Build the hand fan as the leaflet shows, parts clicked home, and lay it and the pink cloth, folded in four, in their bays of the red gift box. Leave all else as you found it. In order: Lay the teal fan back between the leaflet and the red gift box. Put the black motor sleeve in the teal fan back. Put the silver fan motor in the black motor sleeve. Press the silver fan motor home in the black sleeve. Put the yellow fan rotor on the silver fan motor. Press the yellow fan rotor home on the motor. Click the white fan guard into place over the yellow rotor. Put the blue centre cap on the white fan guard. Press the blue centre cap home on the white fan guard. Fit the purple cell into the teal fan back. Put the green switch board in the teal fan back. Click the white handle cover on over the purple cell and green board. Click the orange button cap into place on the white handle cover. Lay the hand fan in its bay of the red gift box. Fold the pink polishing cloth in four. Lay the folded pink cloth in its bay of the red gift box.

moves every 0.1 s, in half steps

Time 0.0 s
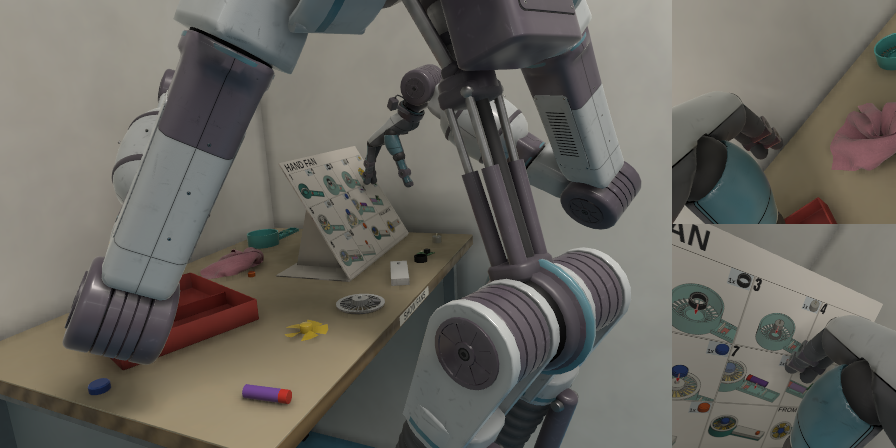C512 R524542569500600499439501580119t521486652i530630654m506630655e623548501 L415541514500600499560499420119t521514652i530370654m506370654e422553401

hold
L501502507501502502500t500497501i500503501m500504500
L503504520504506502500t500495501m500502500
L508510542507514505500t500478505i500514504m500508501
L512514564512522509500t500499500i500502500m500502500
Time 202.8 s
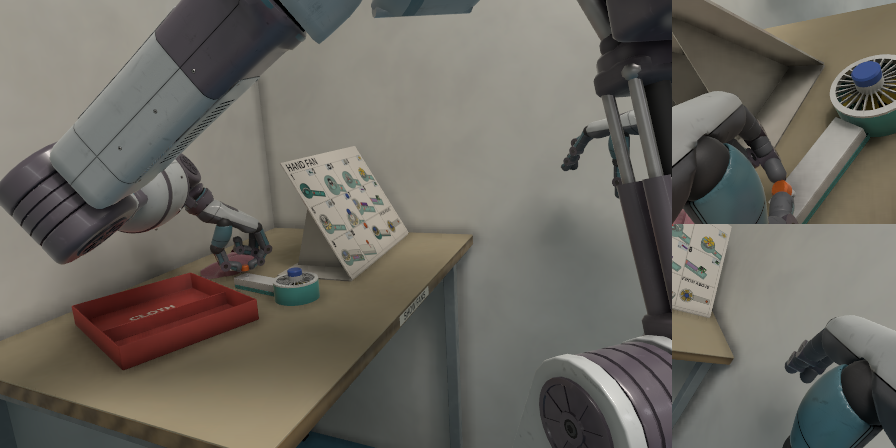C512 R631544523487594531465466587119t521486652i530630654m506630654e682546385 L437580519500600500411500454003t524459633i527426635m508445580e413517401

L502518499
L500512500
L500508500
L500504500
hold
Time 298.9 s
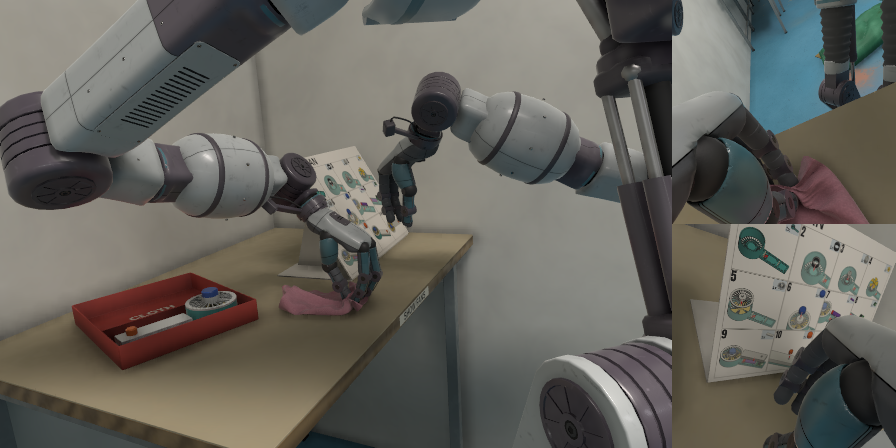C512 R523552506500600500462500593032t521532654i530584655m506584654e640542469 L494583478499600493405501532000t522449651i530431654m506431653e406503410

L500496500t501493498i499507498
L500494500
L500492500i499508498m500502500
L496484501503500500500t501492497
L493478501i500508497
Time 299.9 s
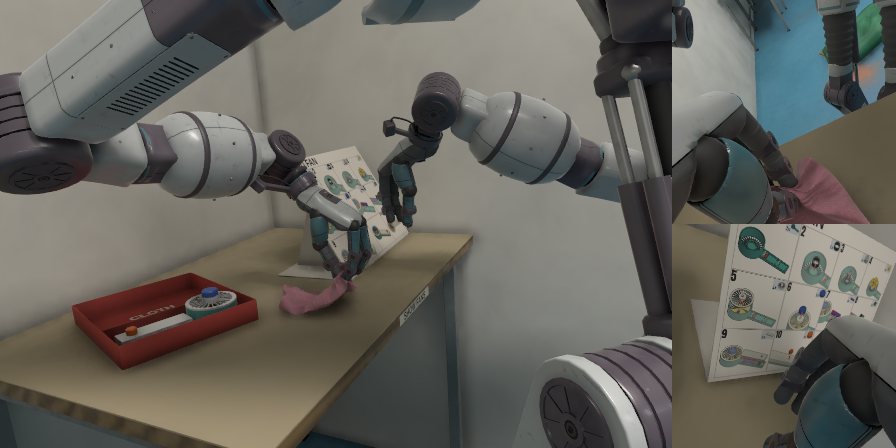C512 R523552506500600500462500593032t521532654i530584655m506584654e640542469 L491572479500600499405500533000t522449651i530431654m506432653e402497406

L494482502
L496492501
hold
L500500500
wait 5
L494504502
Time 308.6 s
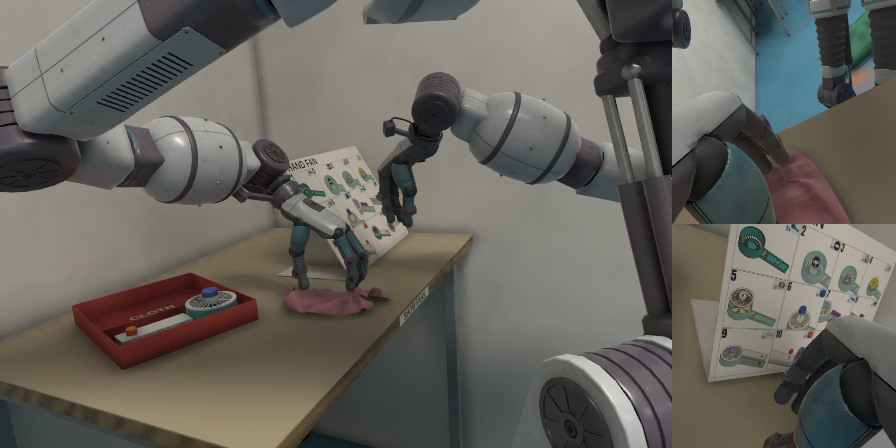C512 R523552506500600500462500593032t521532654i530584655m506584654e640542469 L484577477502600497406503533076t521490653i530394655m506394655e401496402

L500544497
L500536500
L500522500
L500514500
Le498496504
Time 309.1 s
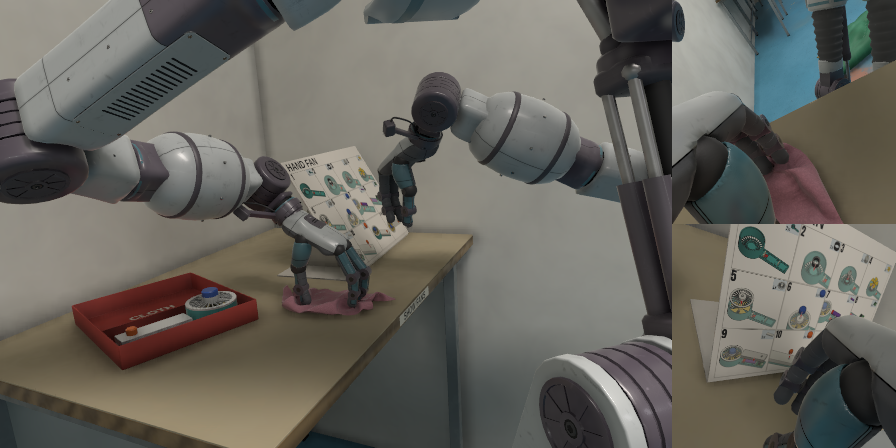C512 R523552506500600500462500593032t521532654i530584655m506584654e640542469 L484584477503600496406504532076t521490653i530394655m506394655e402499402

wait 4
L500502500
L500504500
L500506500
hold
L500506500t500499500
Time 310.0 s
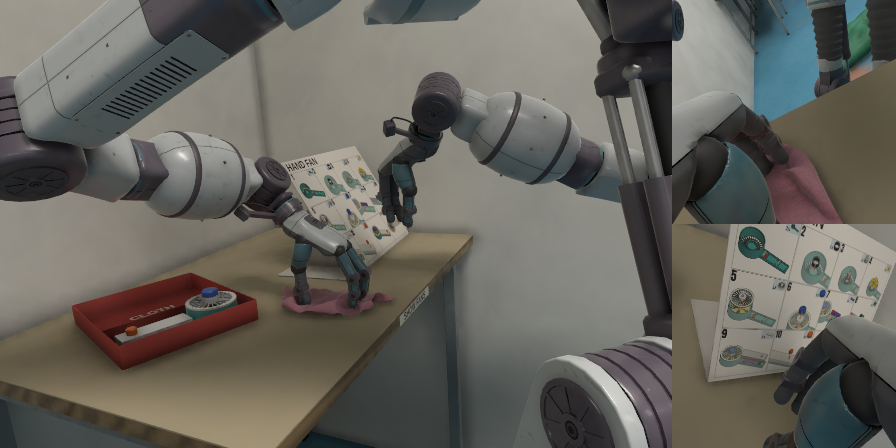C512 R523552505500600500462500593032t521532654i530584655m506584654e640542469 L484584477502600496405503532076t521490653i530394655m506393655e402499403

Lt500492500i500505500m500503500
Lt501484499i500510500m500505499
Lt501479498i500513499m500507499
L502506499t501480498i500512499m500508499
Li500508499m500508500
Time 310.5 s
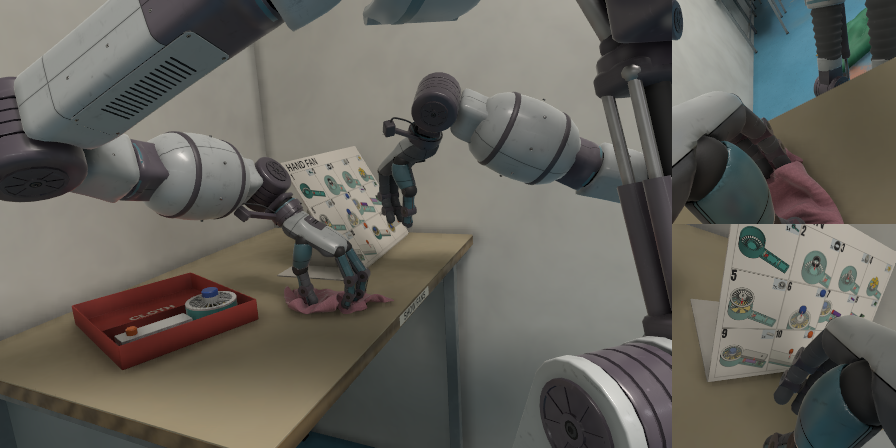C512 R523552506500600500462500593032t521532654i530584655m506584654e640542469 L484584477502600497405503533048t522473652i530408654m506401654e402499403

Lt500495500m500507500
L500504500t500500501i500502500m500505500
L500506500t500502501
Li500500501m500503501
Lt499503501
hold
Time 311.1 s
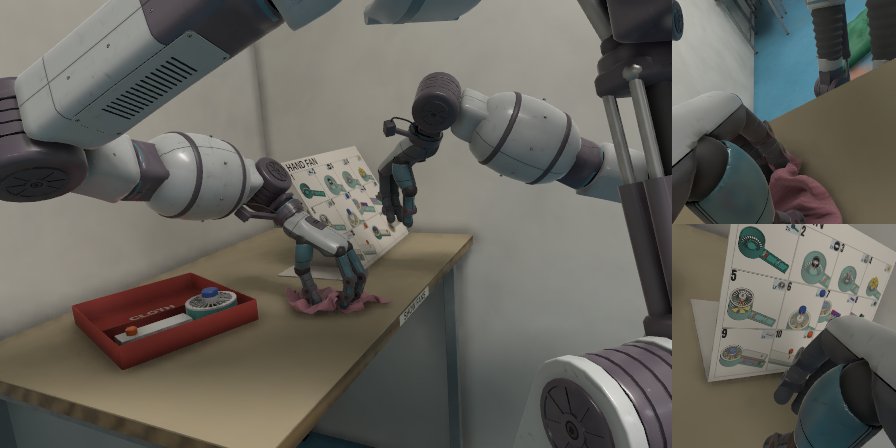C512 R523552505500600500462500593032t521532654i530584655m506584654e640542469 L484584477503600496406504533038t522469652i530412654m506409655e402499403

Lt499503501i500499500m500501500
Lt499507501i500496500m500498500
Lt499512501i500492500m500495500
Lt499513501i500492500m500494500
Lt499514501m500494500
Lt499514500m500497500
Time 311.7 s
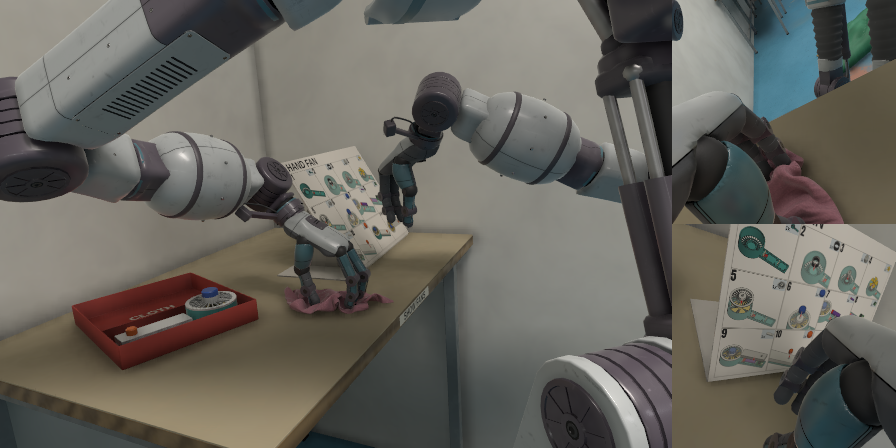C512 R523552505500600500462500593032t521532654i530584655m506584654e640542469 L484584477502600497406503533051t522474653i530403654m506403654e402499403

Lt500514500m500499500
Lt500513500m500501500
Lt500502501i500503500m500504500
Lt500493501m500502500
Lt501486499i500507499m500503499
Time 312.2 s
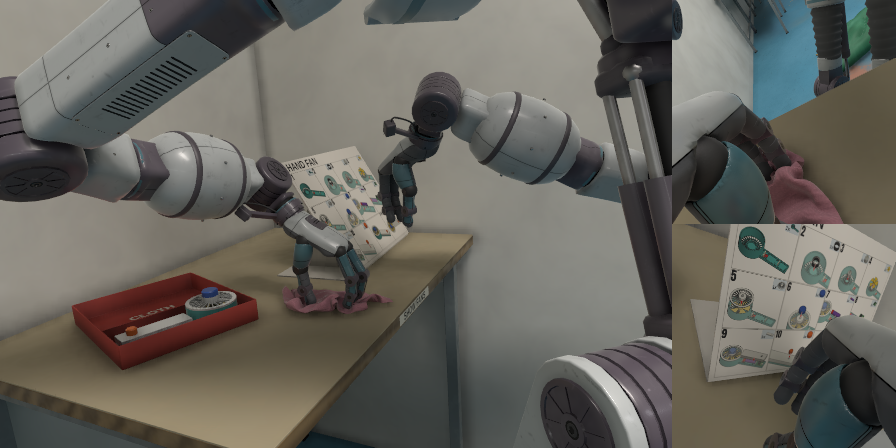C512 R523552505500600500462500593032t521532654i530584655m506584654e640542469 L484584477502600497405503533056t521481653i530405654m506404654e402499403

Lt502479497i500511499m500505499
L502506499t502480497i500510499m500506499
Lt501485497i500509499m500506499
L500504500t500490498i500507499m500507499
L500504500t500497500i500504500m500505500
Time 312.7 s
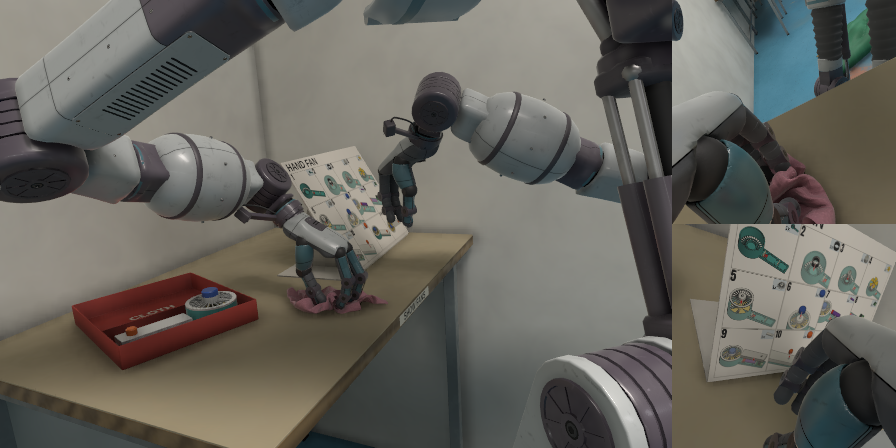C512 R523552506500600500462500593032t521532654i530584655m506584654e640542469 L484585477503600496406504533020t523456649i530419653m506413653e402499403

L500506500t500502502i500500501
Lt499504502m500502501
Lt499505502
L497508500m500502501
L497508500t499506502i500499501
Lt499508502i500497501m500500501
Lt499511502i500496501m500499501
L496508501t499512502i500496500m500498501
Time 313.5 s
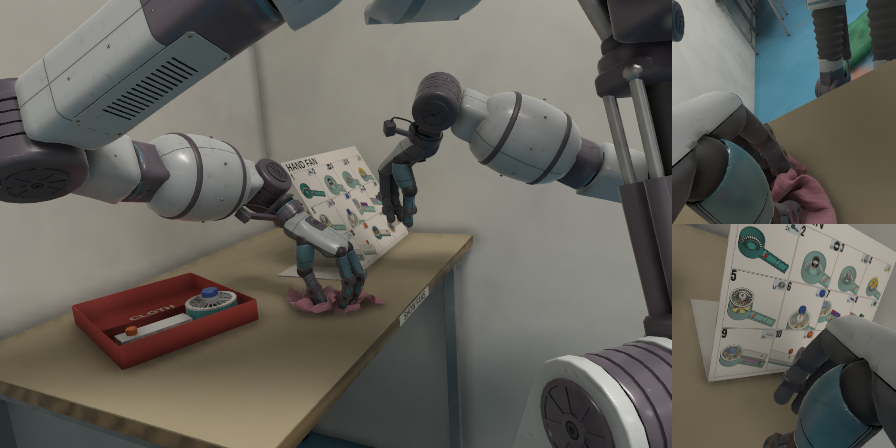C512 R523552505500600500462500593032t521532654i530584655m506584654e640542469 L484584477503600496406504533024t522460651i530416655m506415654e402499403

Lt499513502i500497500
Lt499514502
L497506500t499514502m500498501
Lt499514502
Lt500505501m500499500
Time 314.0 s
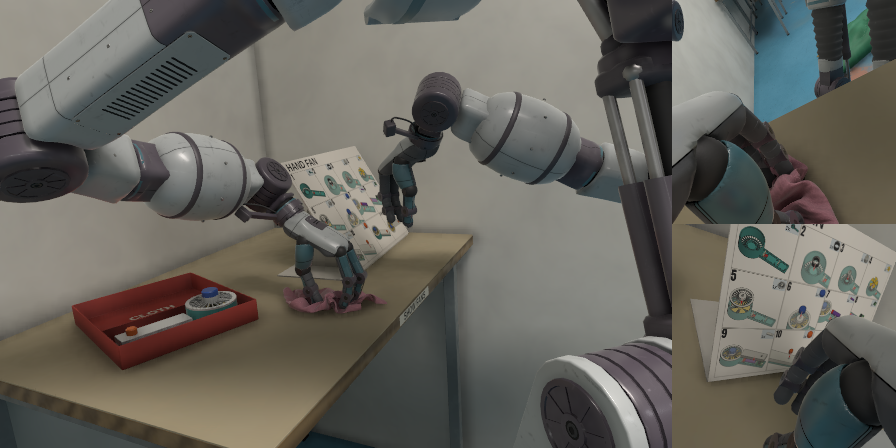C512 R523552505500600500462500593032t521532654i530584655m506584654e640542469 L484584477503600496406504533035t521469652i530414655m506413655e402499403

Lt501495500i500505499m500503499
Lt501487498i500509498m500505499
Lt502483496i499512497m500506498
Lt502484496m500506498
Li500506499
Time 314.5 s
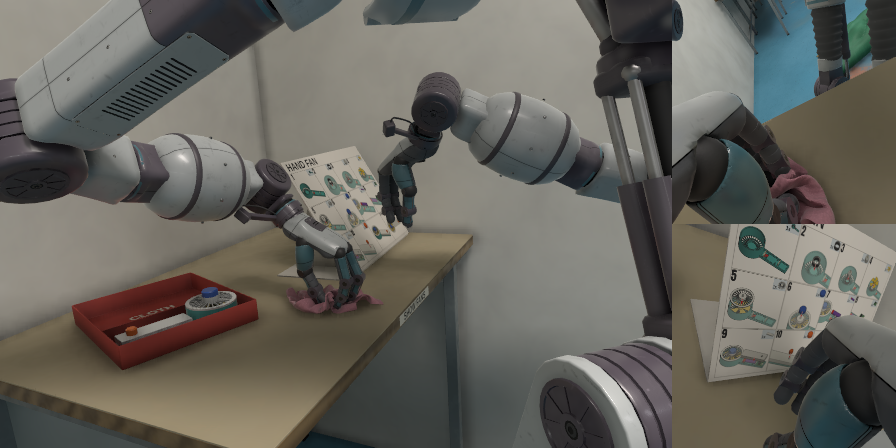C512 R523552506500600500462500593032t521532654i530584655m506584654e640542469 L484585477503600496406504533009t523452649i529425652m506420652e402499403

L500504500t500495499m500504500
Lt500496499i500504499m500503500
L498506501t500498500i500502500
Lt499502501i500500501m500502501
L497508500t499504502i500499501m500501501
Lt499506502i500498501
L497508500t500500501i500500501m500502501
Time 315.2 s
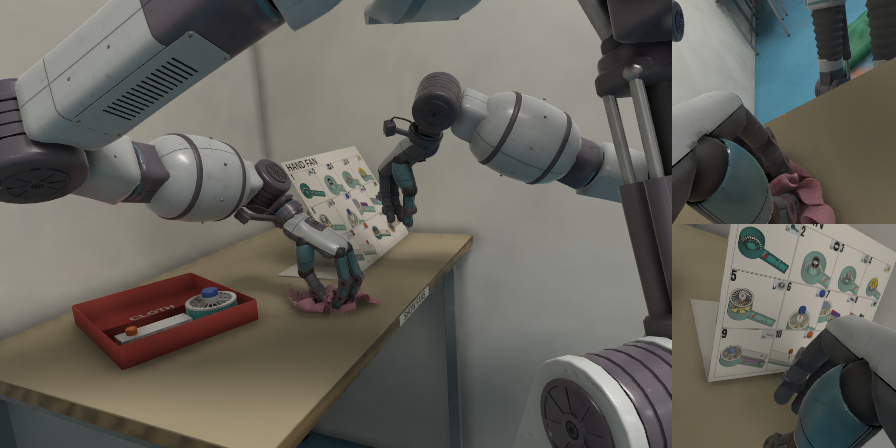C512 R523552505500600500462500593032t521532654i530584655m506584654e640542469 L484585477503600496406504533007t522452651i530427653m506423653e402499403

Li500501500
Lt500494499i500504499m500504500
L497508500t501490497i500507498m501506499
hold
L498506501t501491497i500507498m500505499
hold
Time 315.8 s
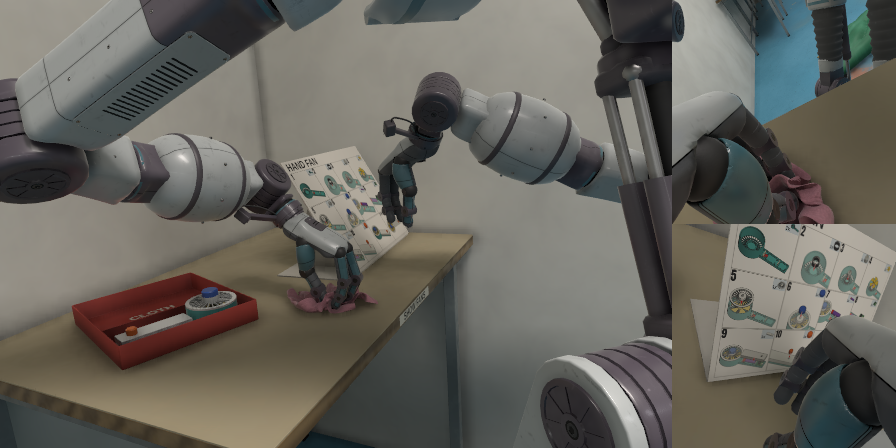C512 R523552505500600500462500593032t521532654i530584655m506584654e640542469 L484585477503600496406504533001t522450650i530429653m506427653e402499402

Lt501491497i499507498m500504499
L497508500
Li499508498
Lt501490497
Lm500504499
Li500508497
Lt501489496i500509497
L498508501m501504499
L498500501500500500500
L498498501t501491497i500508498
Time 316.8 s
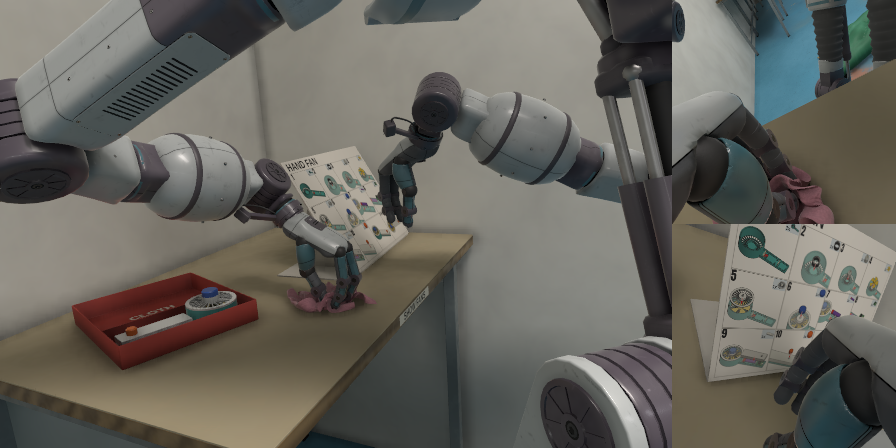C512 R523552505500600500462500593032t521532654i530584655m506584654e640542469 L484584477504600496406505533000t522450651i530430653m506429653e402499403

L497496500500500503500
L499494498
hold
L500496500m500502500
L500496500
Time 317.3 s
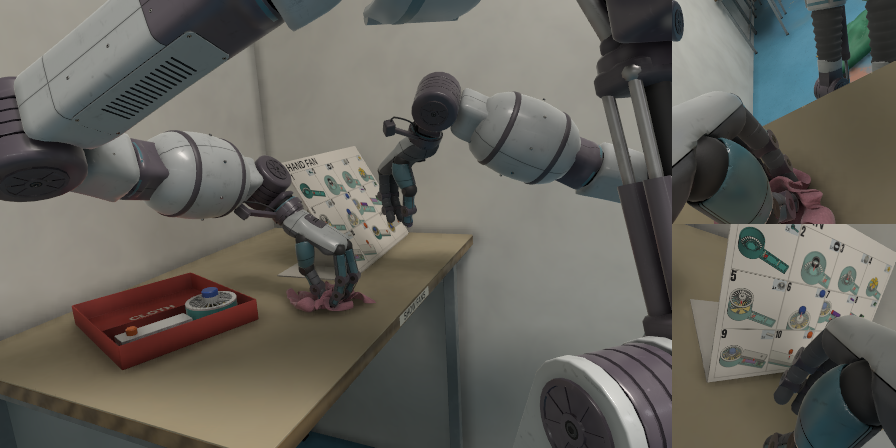C512 R523552506500600500462500593032t521532654i530584655m506584654e640542469 L484583477502600496406503533000t522450651i530430654m506430653e402499403

L500494500t501491498
L500490500
L500480500t501491497m500502499
L500468500t501491497m500503500
L501456502503500500500
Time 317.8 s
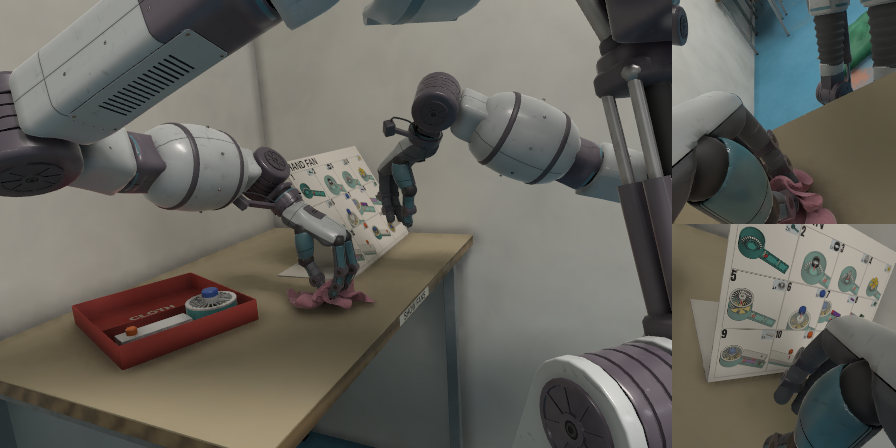C512 R523552506500600500462500593032t521532654i530584655m506584654e640542469 L484578477502600496405503532000t522450652i530430654m506432654e401497402

L501450502m500502499
L501446502t501490497i499508498m500502499
L501446502501500502500
L500446503i499508497
L500446503501500502500i499509497m500503499
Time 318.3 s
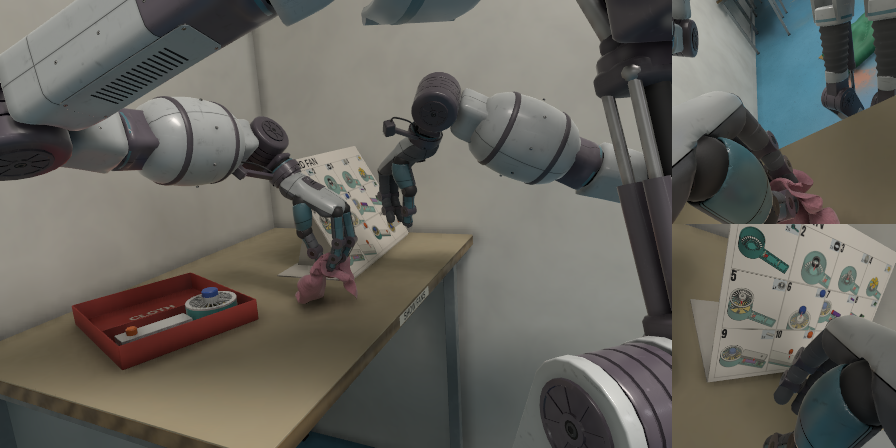C512 R523552506500600500462500593032t521532654i530584655m506584654e640542469 L484564478501600498405501533000t522450652i530430654m506432653e399492401

L500448503501500502500t501489496e491474502
L501452502501500502500i500509497
L501462502
L502476499500500500500
L500488500
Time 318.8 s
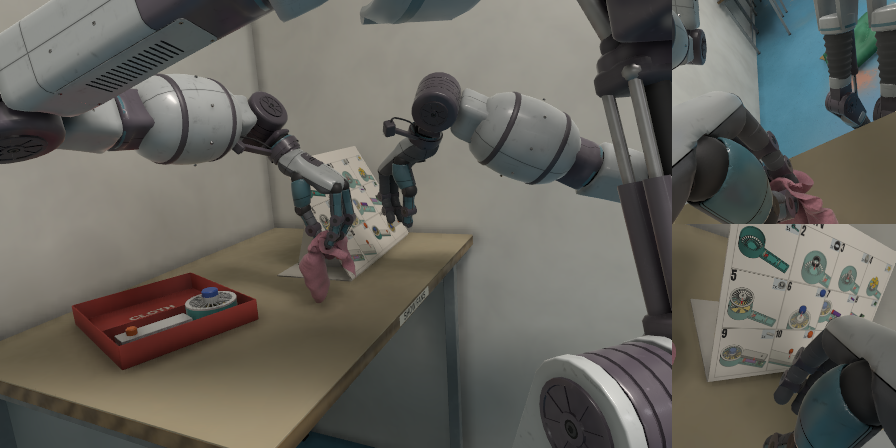C512 R523552506500600500462500593032t521532654i530584655m506584654e640542469 L484554478500600499405500532000t522450652i530431654m506433653e397487401

hold
hold
hold
hold
hold
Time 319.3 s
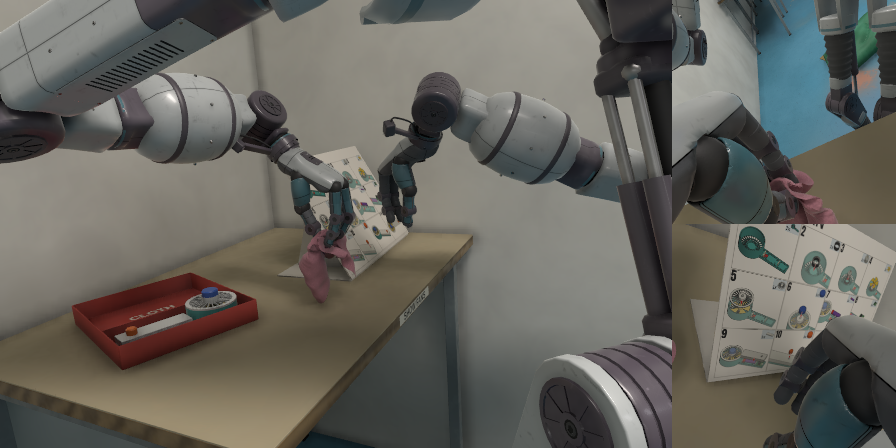C512 R523552506500600500462500593032t521532654i530584655m506584654e640542469 L484554478500600499405500532000t522450652i530431654m506433653e397487401

hold
hold
hold
L500506497
L498516494
L497532490
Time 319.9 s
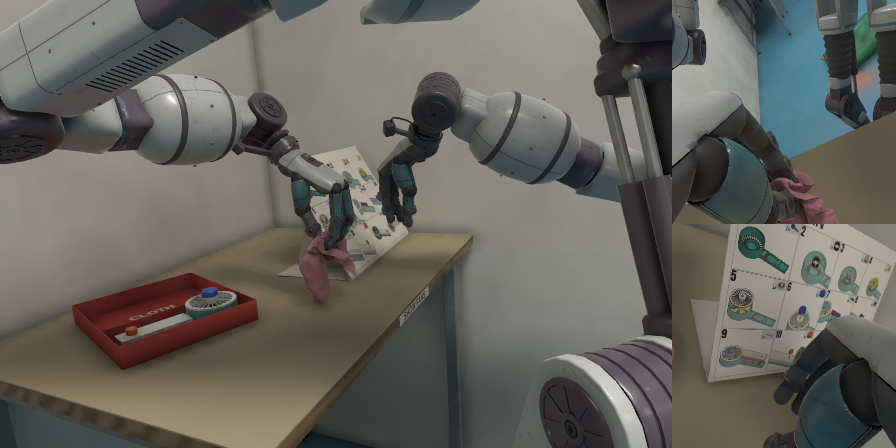C512 R523552506500600500462500593032t521532654i530584655m506584654e640542469 L484555478500600499405500532000t522450652i530431654m506433653e397488401

L495542487503500500500
L495550481
L494550479
L493552478
L490550477
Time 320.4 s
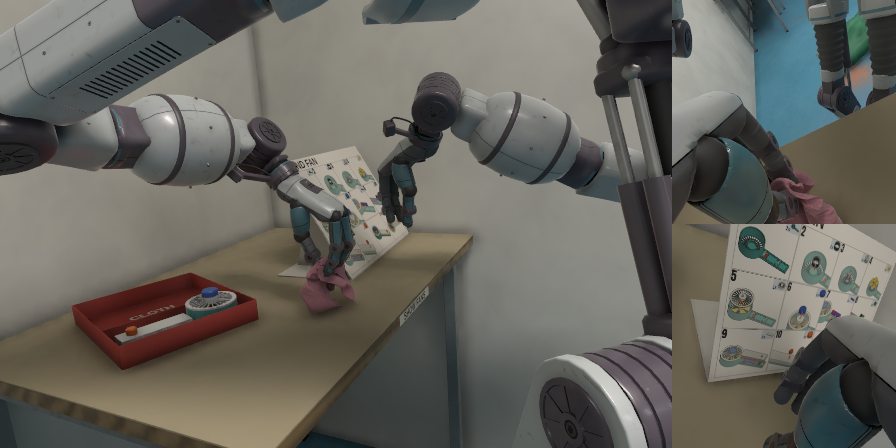C512 R523552506500600500462500593032t521532654i530584655m506584654e640542469 L483568473500600501405500532000t522450652i530431654m506433653e397490397

L491548476
L491544479
L492540481e497500490
L494534482
L496524488
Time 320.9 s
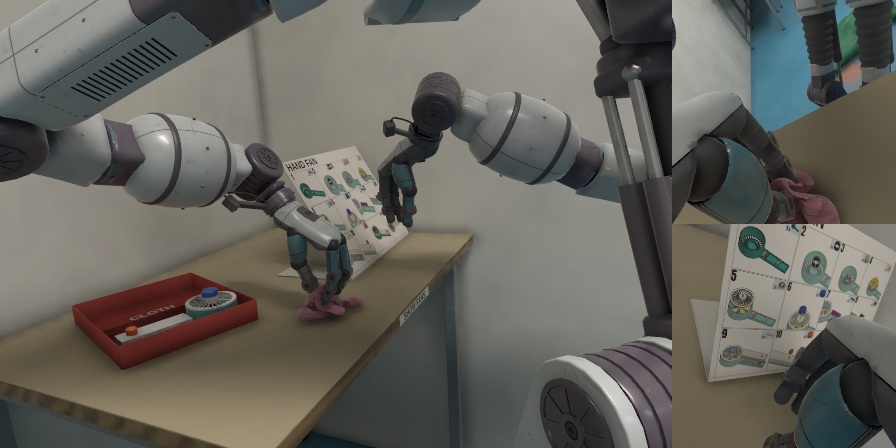C512 R523552505500600500462500593032t521532654i530584655m506584654e640543469 L481578468500600500405500532000t522450652i530431654m506433653e397491393

L497516492
L498508497
L500504497
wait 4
Lt501491497i499507497m500500499
Lt500502499i500498499m500493500
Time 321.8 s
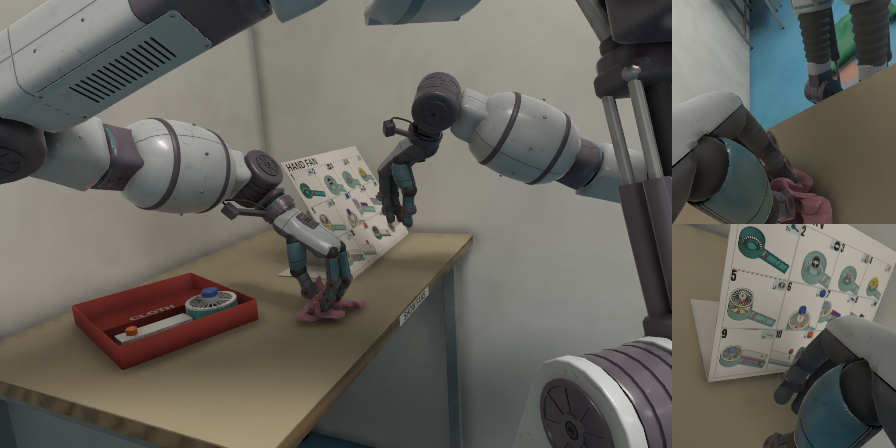C512 R523552506500600500462500593032t521532654i530584655m506584654e639542469 L480581467500600501405500533000t522450652i530431654m506433653e397492392

Lt500515501i500488500m500485501
Lt500519502i500485501m500484502
Lt500516501i500487501
Li500494500
Lt500502500
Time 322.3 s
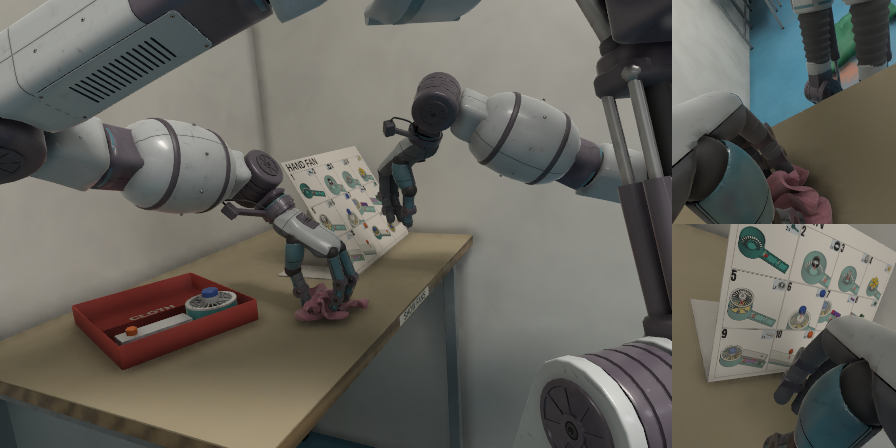C512 R523552506500600500462500593032t521532654i530584655m506584654e639542469 L480581467500600501405500533032t522468653i530415655m506416655e397492392

hold
L500496500t500502500i500499500m500498500
L500492500t500505500i500495500m500494500
L498482501t500506500i500495500
L498474501i500496500
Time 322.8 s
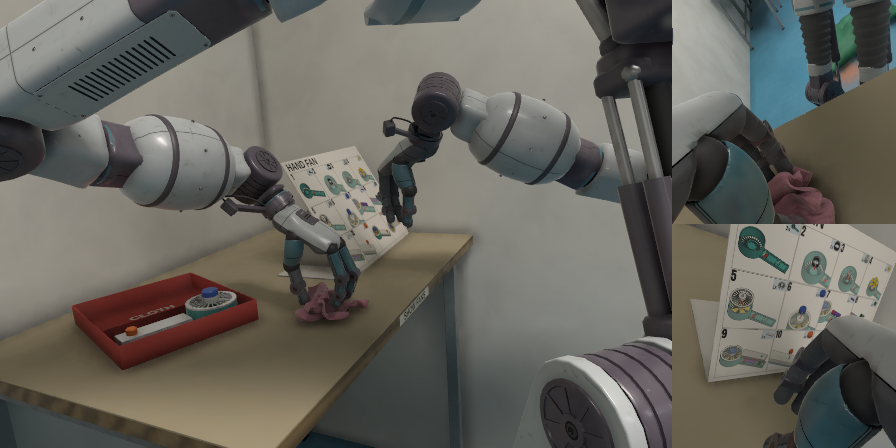C512 R523552506500600500462500593032t521532654i530584655m506584654e639542469 L480578467500600501405500532044t521474653i530410654m506410655e397491392

L498464501
L498458504497498500500
L496458511497490500500
L492462519500482500500
L490470526500472500500
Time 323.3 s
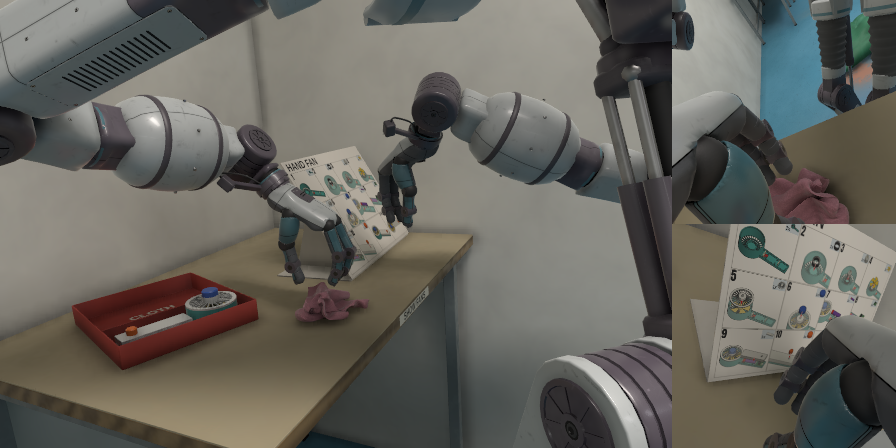C512 R523552506500600500462500593032t521532654i530584655m506584654e640542469 L479568470500600500403500524046t521475653i530409654m506409655e395487391

L486474534500462500500
L484478541500454500500
L482480545502452499500
L483482546502452499500
L483482546502450499500e493478488
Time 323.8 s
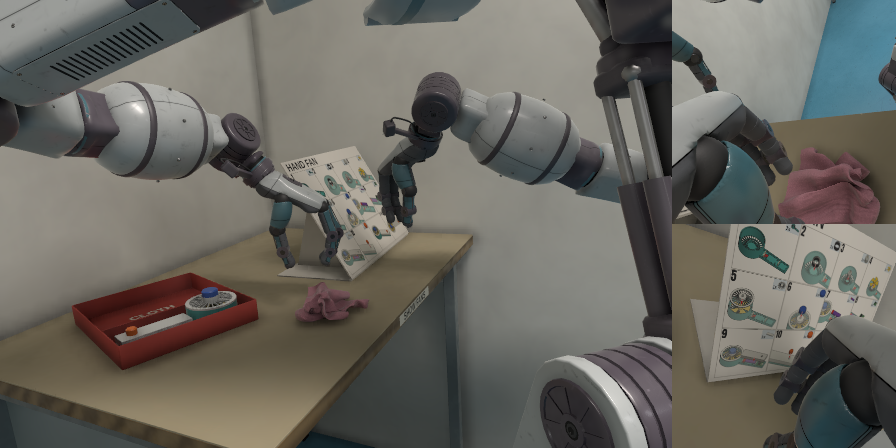C512 R523552506500600500462500593032t521532654i530584655m506584654e640542469 L475563480500600499401500484046t521475653i530409654m506409655e394483387

L483482544500452500500
L484484538502458499500
L488486530502468499500
L490492520502478499500
L495494514503486500500
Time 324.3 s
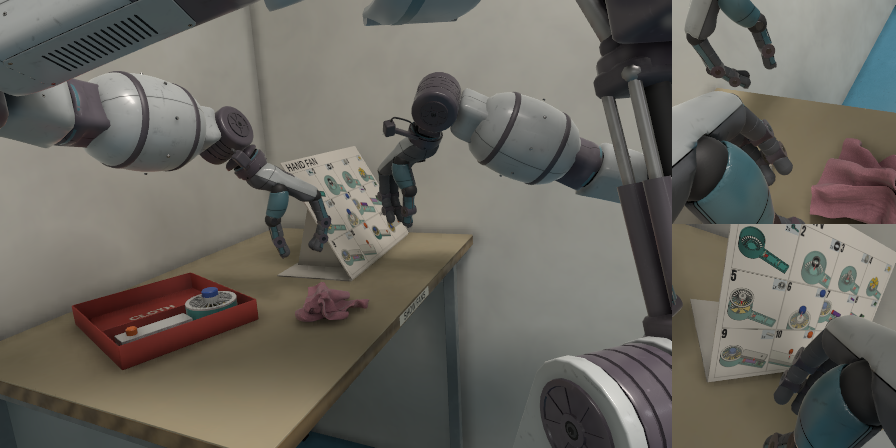C512 R523552506500600500462500593032t521532654i530584655m506584654e640542469 L472560488501600499410500456046t521475653i530409654m506409655e393480385

L498498504501494502500
hold
L500500500500500500500
hold
L500502500
L506508498500506500500
L512514496502516499500
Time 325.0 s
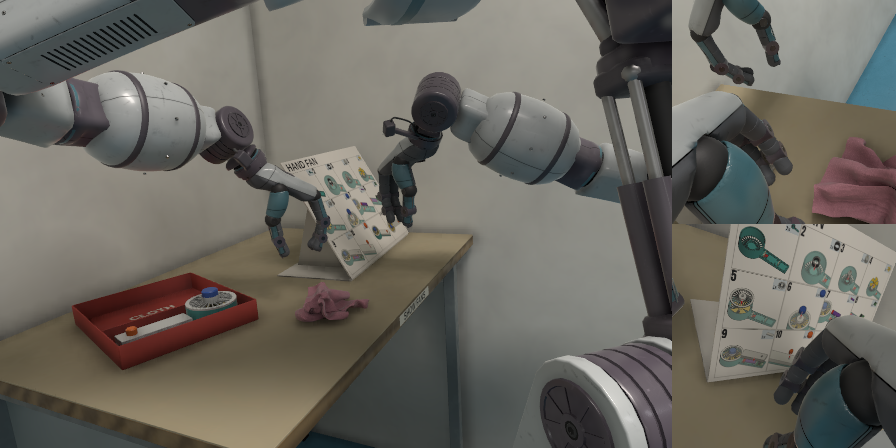C512 R523552506500600500462500593032t521532654i530584655m506584654e639542469 L472560488500600500410500456046t521475653i530409654m506409655e393480385

L521526491500528497500
L526536487500536497500
L530544487500542497500
L530546487500542497500
L526548487500534497500
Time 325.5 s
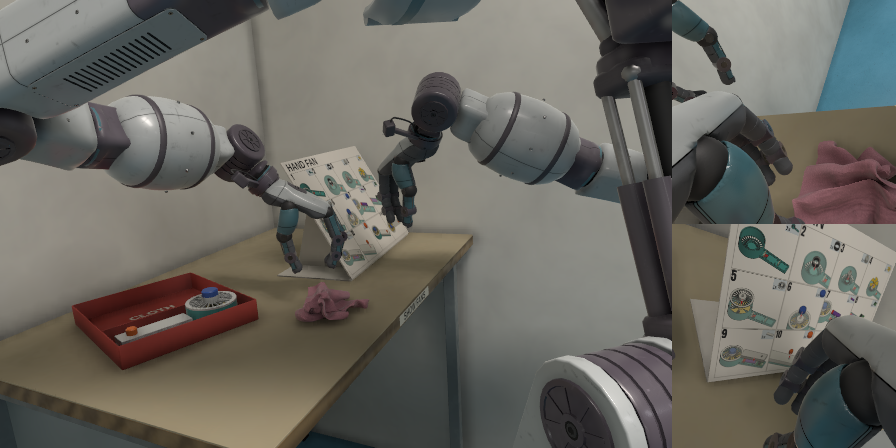C512 R523552506500600500462500593032t521532654i530584655m506584654e639542469 L478569485503600500401503485046t521475653i530409654m506409655e396488392

L518548491499524498500
L509548495500514500500
L504546499e509516511
L499540498
L498532501
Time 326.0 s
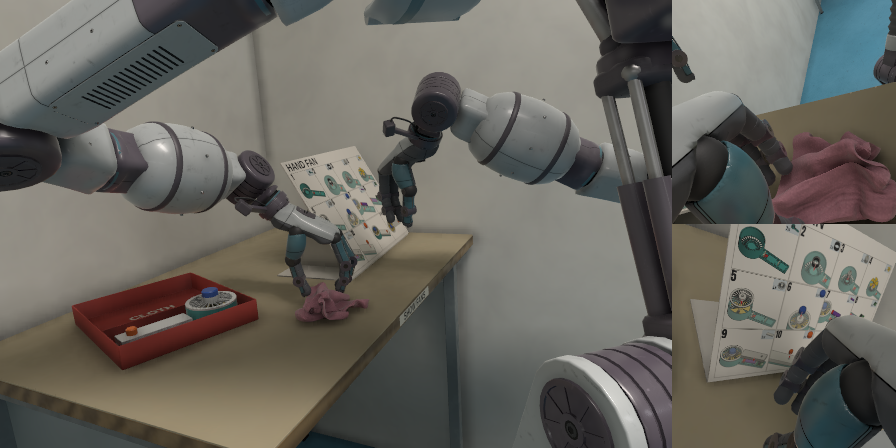C512 R523552506500600500462500593032t521532654i530584655m506584654e639542469 L481581484504600500400504497046t521475653i530409654m506409655e399494396

L500522500
L502512499
L500504500
hold
hold
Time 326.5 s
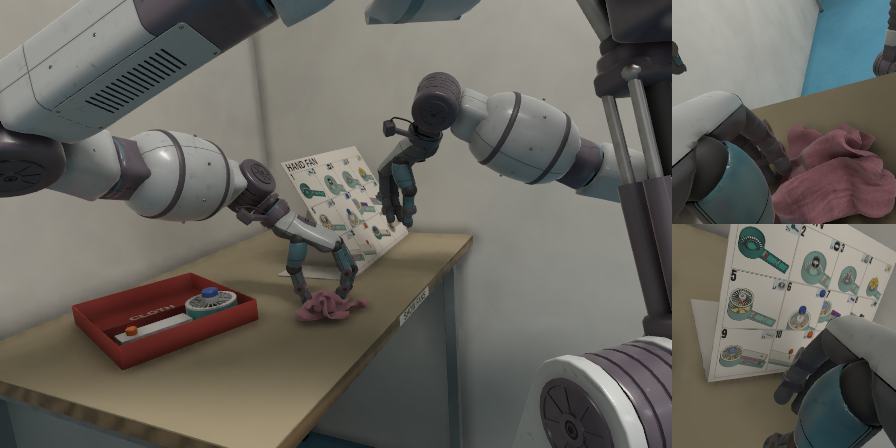C512 R523552506500600500462500593032t521532654i530584655m506584654e640542469 L481584484504600500400504497046t522475653i530409654m506409655e399496396

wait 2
L500502500
L500506500
hold
L500508500t500495500i500503500m500504500
L500506500t500496500i500501500m500502500
Lt500488498i500506499m500504499
Lt501481496i500510498m500505498
L502504499t501480496i500511498m500506498
